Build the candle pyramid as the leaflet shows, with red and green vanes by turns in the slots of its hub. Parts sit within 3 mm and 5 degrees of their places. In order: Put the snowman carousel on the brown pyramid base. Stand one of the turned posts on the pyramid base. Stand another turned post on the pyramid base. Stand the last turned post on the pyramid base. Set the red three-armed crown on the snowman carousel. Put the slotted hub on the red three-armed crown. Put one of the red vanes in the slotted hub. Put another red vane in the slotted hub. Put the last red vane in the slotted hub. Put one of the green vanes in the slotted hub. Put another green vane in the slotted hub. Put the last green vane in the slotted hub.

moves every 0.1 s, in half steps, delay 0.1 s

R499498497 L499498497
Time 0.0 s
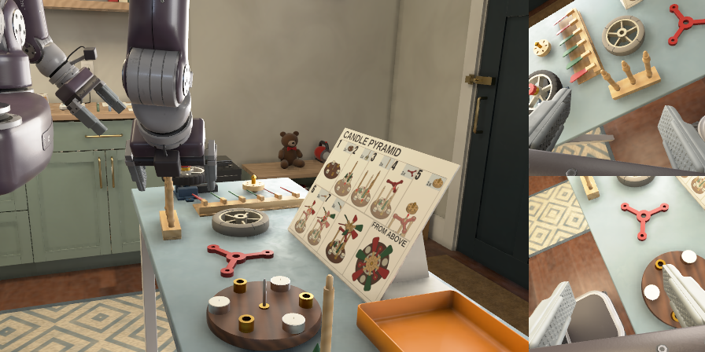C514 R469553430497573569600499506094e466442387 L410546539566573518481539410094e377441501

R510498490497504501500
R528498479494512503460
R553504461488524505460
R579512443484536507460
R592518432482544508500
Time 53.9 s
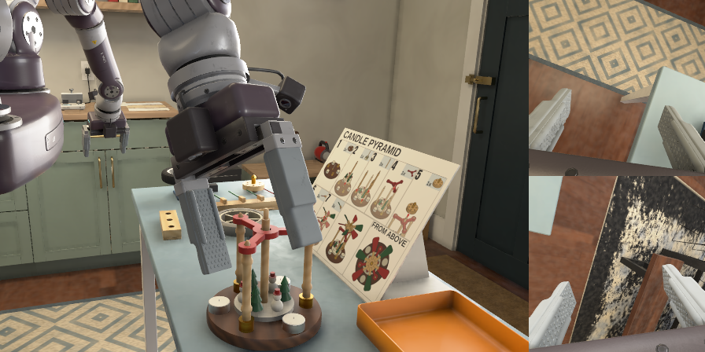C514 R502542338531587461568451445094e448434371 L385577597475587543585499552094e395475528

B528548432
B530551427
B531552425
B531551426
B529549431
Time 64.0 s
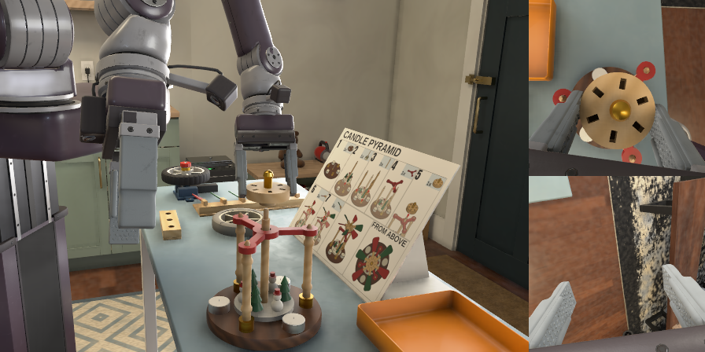C514 R473542347508586450533451420094e441434402 L504559437508587452401501485071e471450487

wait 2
L498502502
L496508502
L496510500
L496508500
L496506502
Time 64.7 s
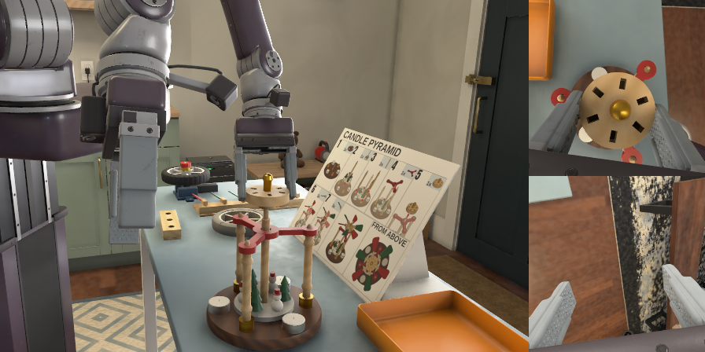C514 R473542347508586450533451420094e441434402 L504561436508587452401501485071e472451486

L498506502e506506496
L498512504e508510493
L498516504
L498514502
L498508502
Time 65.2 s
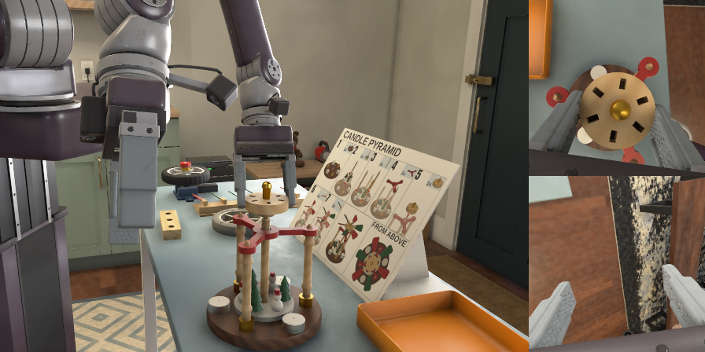C514 R473542347508586450533451420094e441434402 L504564437508587452401501485071e473454485

L498502502
hold
hold
L498498502500500500523
hold
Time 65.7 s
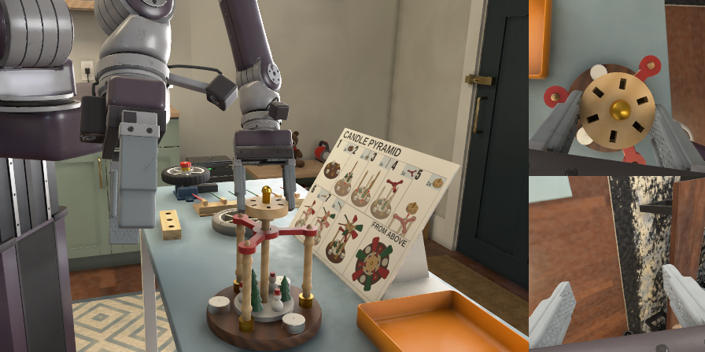C514 R473542347508586450533451420094e441434402 L504566437508587452401501485071e473455485

hold
hold
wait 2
L498476502
L497452508
L488440535506500502500
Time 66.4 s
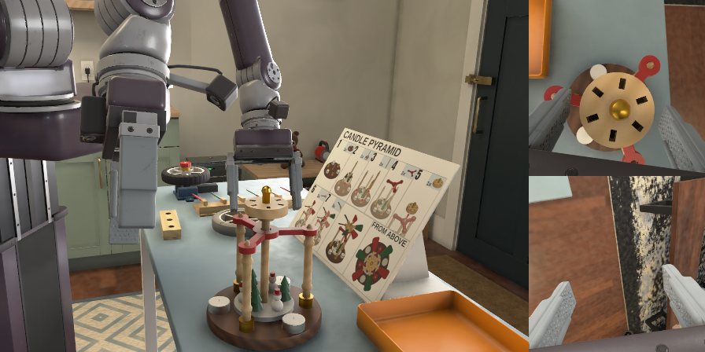C514 R473542347508586450533451420094e441434402 L504564437508587452401501485094e473453486

L479444568512498503460
L469468600516498505460
L461498623521498509460
L457516631523496508466
L457526631523496508500
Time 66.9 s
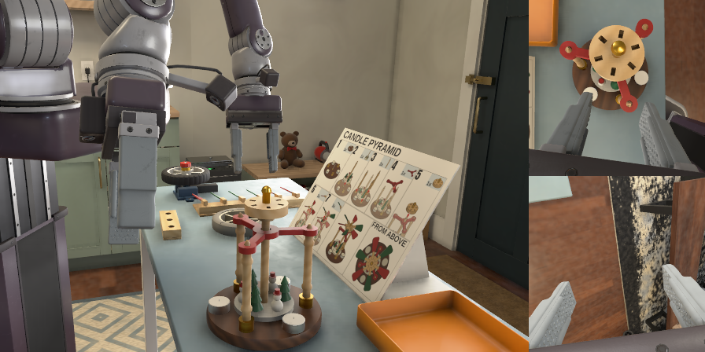C514 R473542347508587450533451420094e441434402 L498554457506592462401500483052e468439495

L457534631523496508500
L457536629525496506500
L457538629525494506500
L457540627525494506500
L457544627525496506500
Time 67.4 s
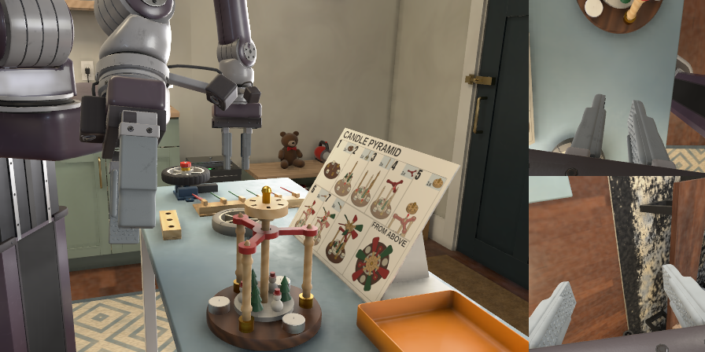C514 R473542347508587450533451420094e441434402 L488563491502598481402497478027e469439507

L457544627525496506500
L459546625525494506500
L459546623524496504500
L459548623524496504500
L459548623524496504500
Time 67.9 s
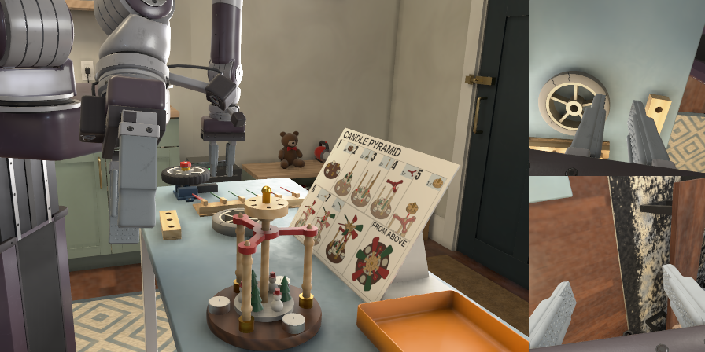C514 R473542348508587450533451420094e441434402 L477575525497600500404497473027e472449524

L461550621524496504500
L461550621524494504500
L460552619524496504500
L464552613524496504500
L469548594520496505500
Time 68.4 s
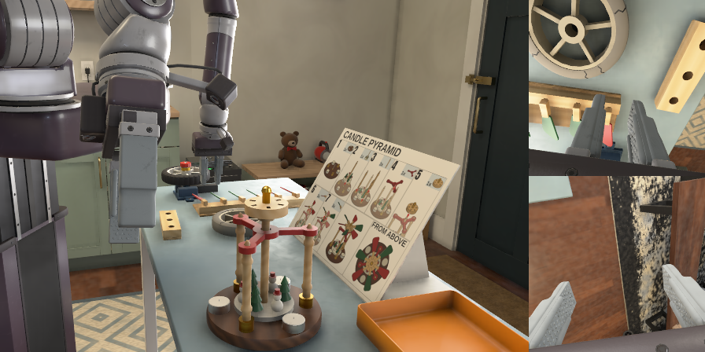C514 R473542348508586450533451420094e441434402 L467589558493598519405500469027e470463547

L475540576516498503500
L484530551512500501500
L490522529508500501500
L497510512
L498502504504500500500
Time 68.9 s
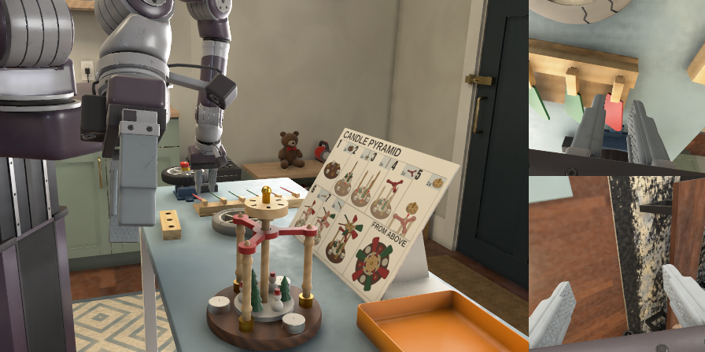C514 R473542348508586450533451420094e441434402 L461599576490595530406501467027e467476558

hold
hold
hold
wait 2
L500500498
hold
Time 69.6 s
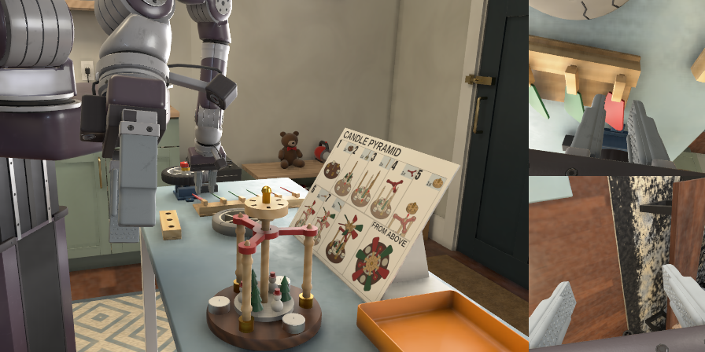C514 R473542348508586450533451420094e441434402 L461600577491594532406502467027e467476558

hold
hold
L500512500
L500524500
L498526498
L498522498
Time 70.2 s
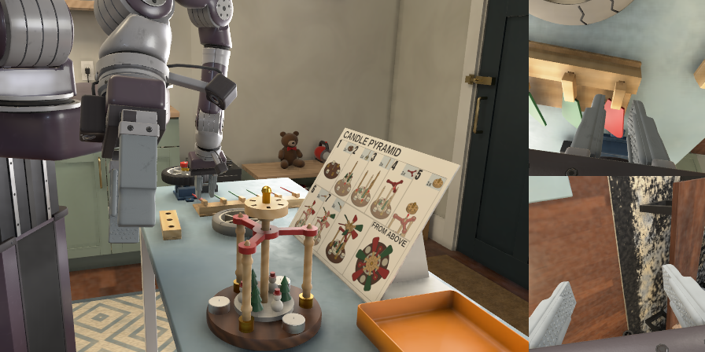C514 R473542348508586450533451420094e441434402 L461603577490594532406502467027e467479558

L500518500
L500512500500500500500
L500506498
hold
hold
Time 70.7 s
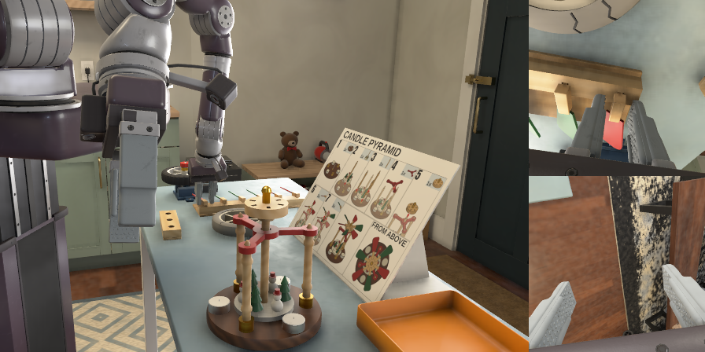C514 R473542348508586450533451420094e441434402 L461607576490594531406501467027e468484559

L498498500500500500473
hold
hold
hold
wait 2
L500482500508500503500
